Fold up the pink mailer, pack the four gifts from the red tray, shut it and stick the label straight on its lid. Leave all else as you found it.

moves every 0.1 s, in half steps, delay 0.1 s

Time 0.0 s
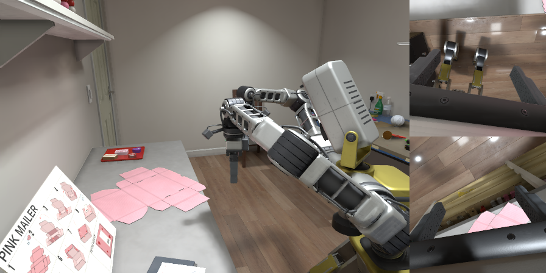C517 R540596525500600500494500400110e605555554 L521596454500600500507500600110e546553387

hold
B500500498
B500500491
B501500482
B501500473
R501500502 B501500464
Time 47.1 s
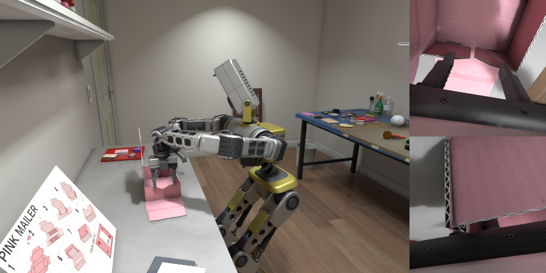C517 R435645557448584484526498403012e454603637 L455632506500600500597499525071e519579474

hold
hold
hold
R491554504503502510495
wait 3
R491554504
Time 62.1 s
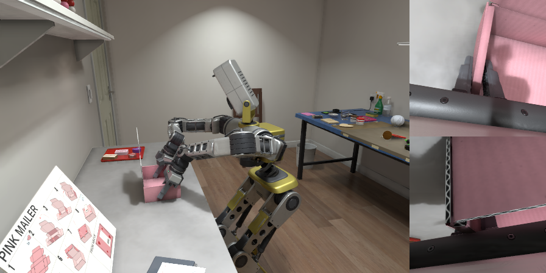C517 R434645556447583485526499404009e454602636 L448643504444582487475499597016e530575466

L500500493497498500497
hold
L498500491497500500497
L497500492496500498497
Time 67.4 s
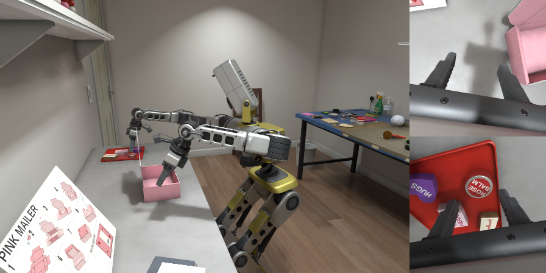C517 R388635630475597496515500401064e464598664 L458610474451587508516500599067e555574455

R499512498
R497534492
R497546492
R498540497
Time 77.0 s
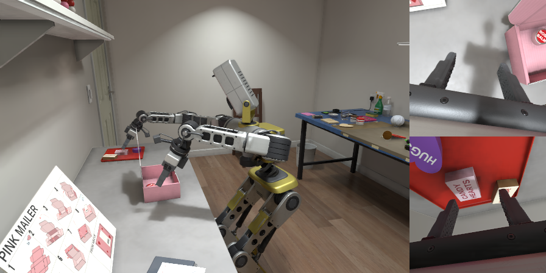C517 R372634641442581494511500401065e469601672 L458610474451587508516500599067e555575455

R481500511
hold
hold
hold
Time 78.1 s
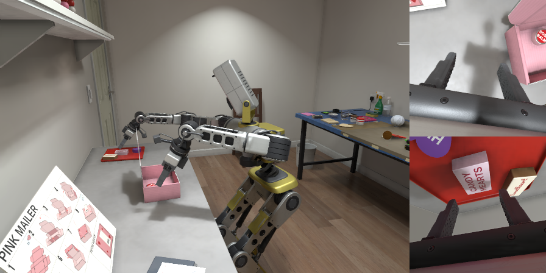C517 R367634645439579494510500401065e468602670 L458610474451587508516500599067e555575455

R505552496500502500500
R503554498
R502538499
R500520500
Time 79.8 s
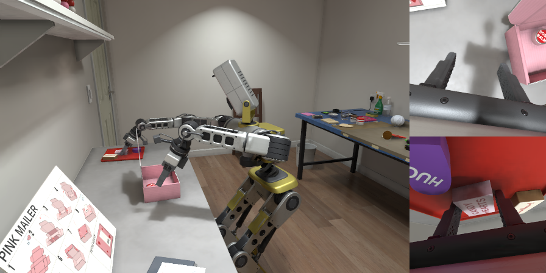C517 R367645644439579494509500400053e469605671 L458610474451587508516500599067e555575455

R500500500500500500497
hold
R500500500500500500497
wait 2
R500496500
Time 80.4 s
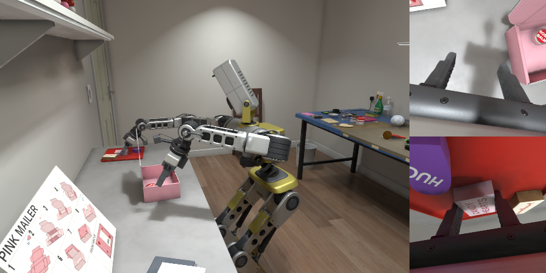C517 R367645644439579494509500400047e469605671 L458610474451587508516500599067e555575455

R500482500
R500466500
R500458500
R500460500
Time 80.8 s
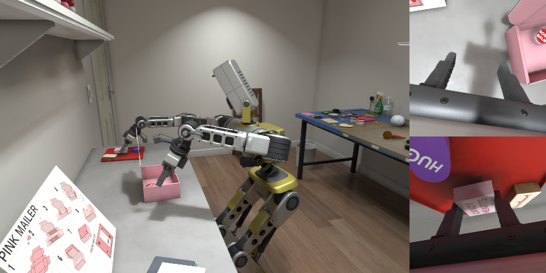C517 R367640644439579494509500400047e469604671 L458610474451587508516500599067e555575455

R500474500e501482502
Re500492500
hold
hold
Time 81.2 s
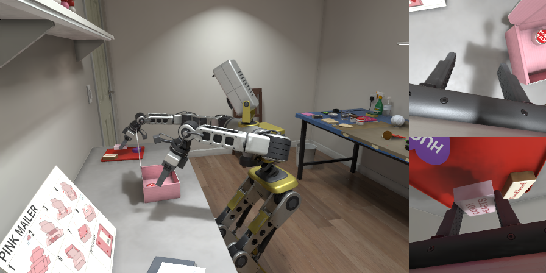C517 R368636644439579494509500400047e469602671 L458610474451587508516500599067e555575455

R528494474500498497500
R558488447
R577482433501498494500
R585480430501496492500
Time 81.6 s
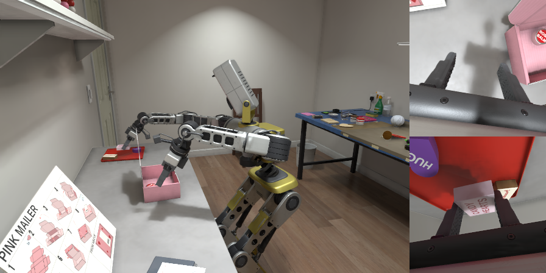C517 R373635639440580494510500401047e470601673 L458610474451587508516500599067e555575455

R590478424500496490500
R596476422500496490500
R600476416500496490500
R598476413501496492500e488484484
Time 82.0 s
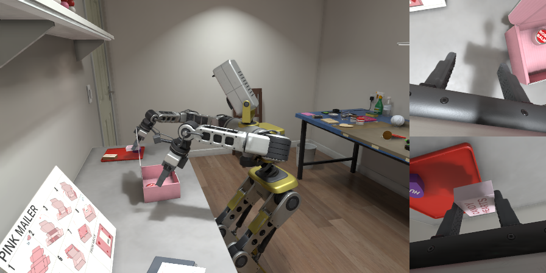C517 R395630620446584493513500401047e473600676 L458610474451587508516500599067e555575455

R595478410501496492500
R591480408501496492500
R582484405501496492500
R573486404501496492500
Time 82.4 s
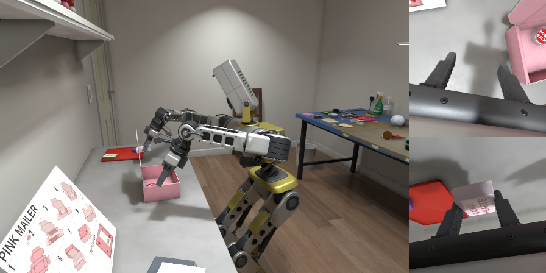C517 R415625601451587492516500401047e469597671 L458610474451587508516500599067e555574455

R560490403501494494500
R550494399500494497500
R540500386499494498500
R531502370500494500500e466486383
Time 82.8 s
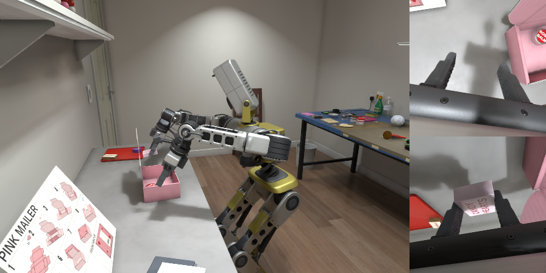C517 R427623579454588491520500402047e460595655 L458610474451587508516500599067e555574455

R525506362500492500500e475486372
R522508365500492500500e487490378
R516512394
R508518427498496501500
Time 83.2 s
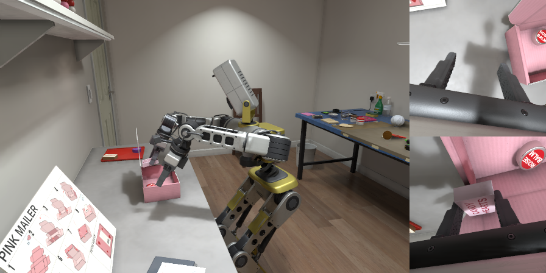C517 R432625550455589489525501403047e454592629 L458610474451587508516500599067e555575455

R501544464
R500570490
R500572500
R498562501
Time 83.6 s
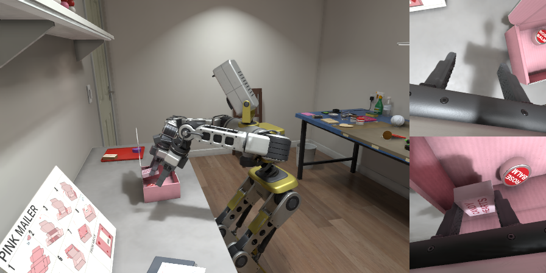C517 R433636543455588488526500403047e454596621 L458610474451587508516500599067e555575455

R498546501
R500530500
R500514500
R500506500
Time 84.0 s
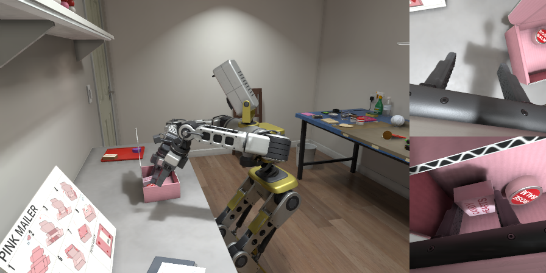C517 R433644543454588488526500403047e454601622 L458610474451587508516500599067e555575455

hold
hold
R500500500500500500500
hold
hold
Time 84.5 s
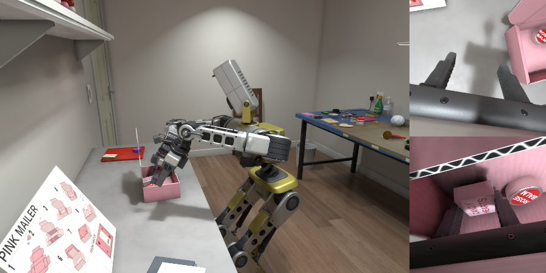C517 R433644543453588487526500403047e453601622 L458610474451587508516500599067e555575455

hold
R500500500500500500509
hold
hold
hold
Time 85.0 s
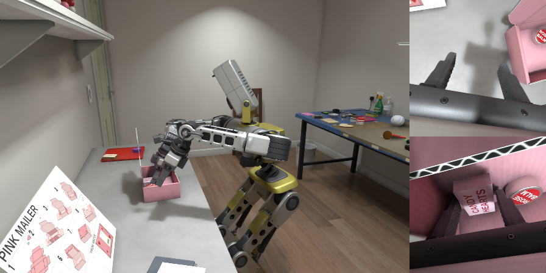C517 R433644543453588487526500403056e453601622 L458610474451587508516500599067e555575455

R500494500500500497500
R500476500
R500452500
R500426500502500499500
R500420520504500489500
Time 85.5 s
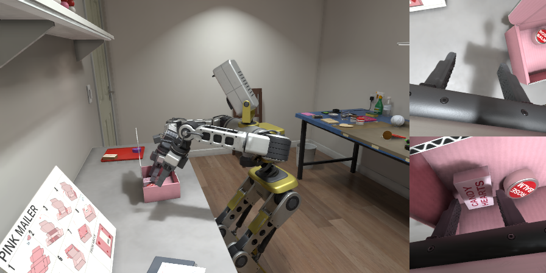C517 R433639543454588487526500403056e454599622 L458610474451587508516500599067e555575455

R496440565509500468500
R490466604510502460500
R487486617508508474500
R484500616503514490500
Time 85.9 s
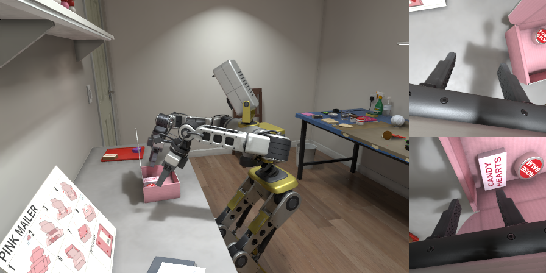C517 R432626556471596492525500403056e454592629 L458610474451587508516500599067e555575455

R477506614500518497500
R468508605500520500500
R459508590500518503500
R447508579501514504500
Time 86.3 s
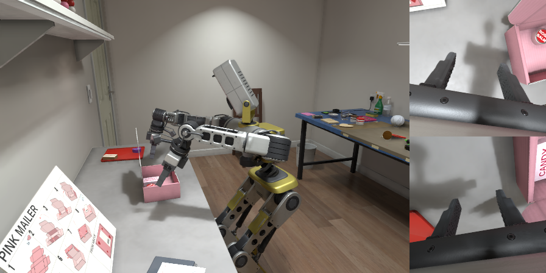C517 R427626580475597496514500401056e457594649 L458610474451587508516500599067e555575455

R429510575502512509500
R410512574502512513500
R395512570500512517500
R385512567500510520500
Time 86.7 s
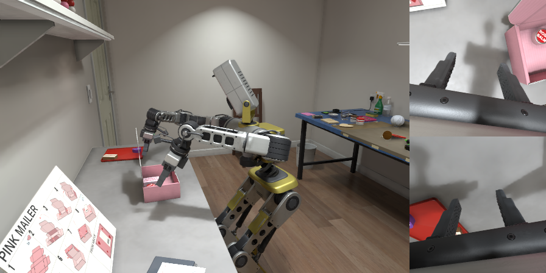C517 R412629597469595499504500400056e461596659 L458610474451587508516500599067e555575455

R379514565501510522500
R377514559501508522500
R378512553499508523500
R382510549501508524500
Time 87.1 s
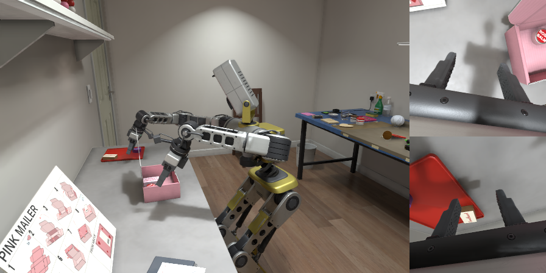C517 R387631611456590502496501400056e461598660 L458610474451587508516500599067e555575455

R392510545501506522500
R402510540501506519500
R419508532502506516500
R442504523501504512500
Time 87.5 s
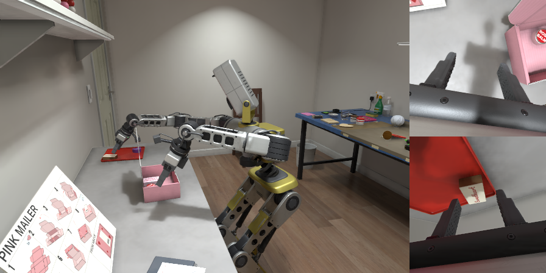C517 R364634622443582506491500400056e458600652 L458610474451587508516500599067e555575455

R473502510
hold
R499500496500500503500
hold
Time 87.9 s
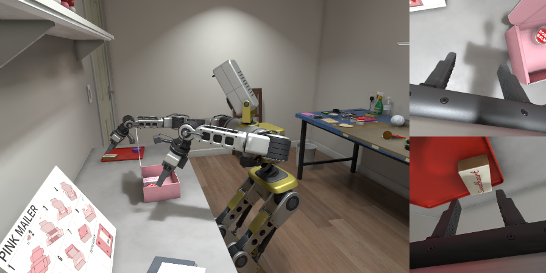C517 R357635626439579507489500401056e457600648 L458610474451587508516500599067e555575455

hold
R499522496
R498542494500502500500
R498546494
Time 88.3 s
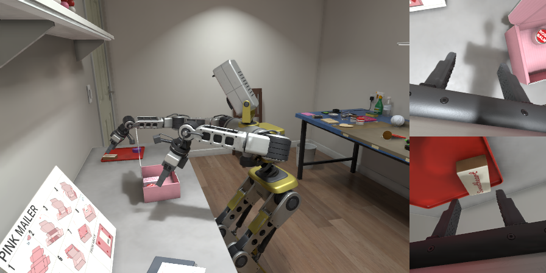C517 R356636625439579507489500401056e457601648 L458610474451587508516500599067e555575455

R500532497
R500516500
hold
hold
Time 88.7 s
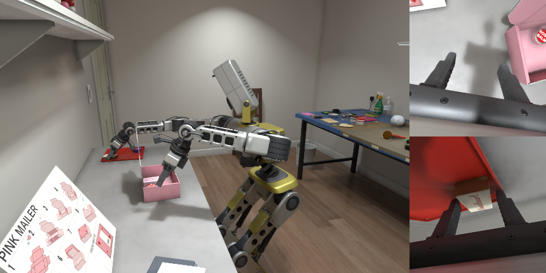C517 R356643625439579508488500401056e457604647 L458610474451587508516500599067e555575455

R502500499500500500497
hold
R500500500500500500497
hold
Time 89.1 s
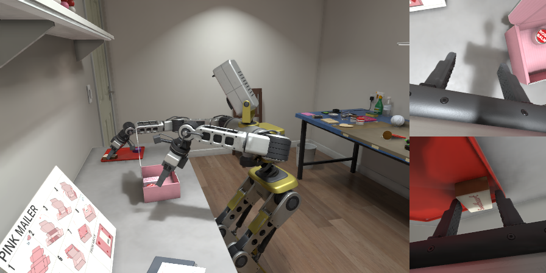C517 R356643624439579508488500401053e457604648 L458610474451587508516500599067e555575455

R500500500500500500497
hold
R500500500500500500497
hold
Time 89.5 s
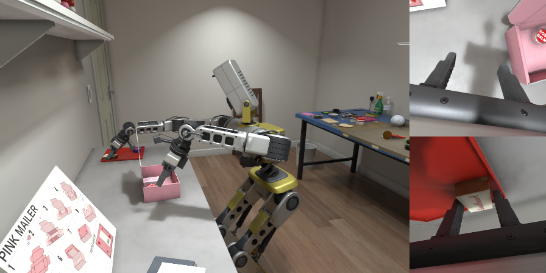C517 R356643625439579508488500401047e457604648 L458610474451587508516500599067e555575455

R500500500500500500497
hold
R500500500500500500497
hold
R500498500
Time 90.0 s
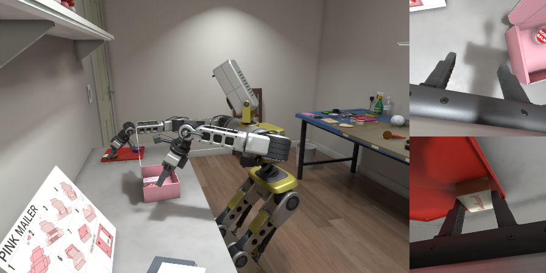C517 R356643625439579508488500401042e457604648 L458610474451587508516500599067e555575455

R500484500
R500468500
R500458500
R499458498
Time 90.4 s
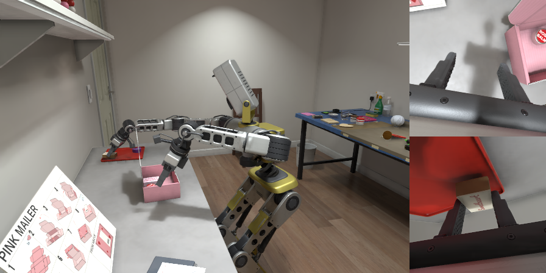C517 R356639625439579508488500401042e457602648 L458610474451587508516500599067e555575455

R500474500
hold
hold
R500500500
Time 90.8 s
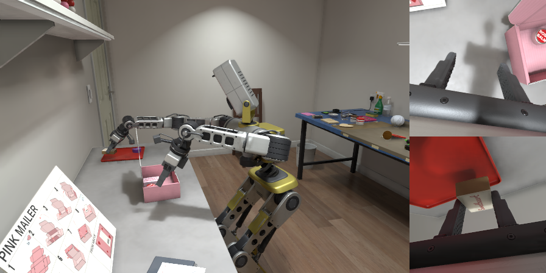C517 R356634625439579508488500401042e456600647 L458610474451587508516500599067e555575455

R505498496
R533494481500498497500
R565486464500494493500
R588480455500492493500
